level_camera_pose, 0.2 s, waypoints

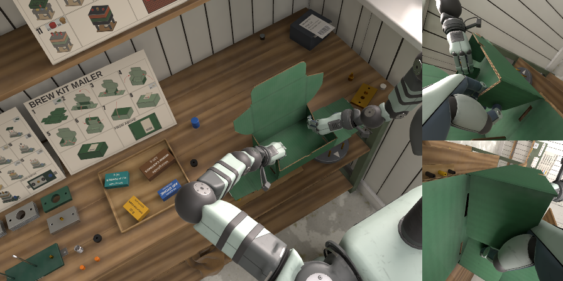R 207 1138 724, -46 56 69, -84 -1 -55, 0, tips 14 37 102, 17 46 105, 3 45 104, -11 43 103. L 63 1141 588, -6 97 22, -84 6 -54, 2, tips 15 -41 97, 17 -52 103, 3 -60 103, -11 -68 102. Base. Camera 2030, -11 85 51, 99 13 0
R552784431454556569416499445000t500500500i500500500m500500500r500500500 L516785397494597522416506446002t500500500i500500500m500500500r500500500 B500500500

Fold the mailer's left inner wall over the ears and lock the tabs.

R552786431454554570416499445000t504535475i498471481m501492496r501496498 L514785398496597523416509447000t501493496i500508497m500505499r500507500
